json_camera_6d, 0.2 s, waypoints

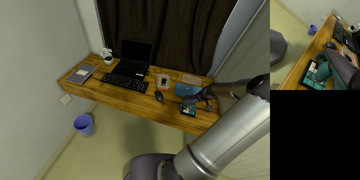R 351 138 760, 14 71 69, -93 -15 34, 28, tips 15 17 124, 15 75 126, 7 45 69, -10 40 61, -22 40 56. Base. Camera 694, 0 -68 -74
{"arm": {"position": [0.351, 0.138, 0.760], "rotation": [-0.345, 0.690, -0.636, -0.927, -0.146, 0.344], "gripper": 0.028, "thumb": [0.015, 0.017, 0.124], "index": [0.015, 0.075, 0.126], "middle": [0.007, 0.045, 0.069], "ring": [-0.010, 0.040, 0.061], "little": [-0.022, 0.040, 0.056]}, "base": [0.000, 0.000, 0.000]}

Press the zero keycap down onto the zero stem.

{"arm": {"position": [0.351, 0.138, 0.760], "rotation": [-0.350, 0.687, -0.637, -0.926, -0.153, 0.345], "gripper": 0.029, "thumb": [0.015, 0.016, 0.124], "index": [0.015, 0.075, 0.125], "middle": [0.007, 0.044, 0.073], "ring": [-0.010, 0.040, 0.063], "little": [-0.021, 0.039, 0.059]}, "base": [0.000, 0.000, 0.000]}
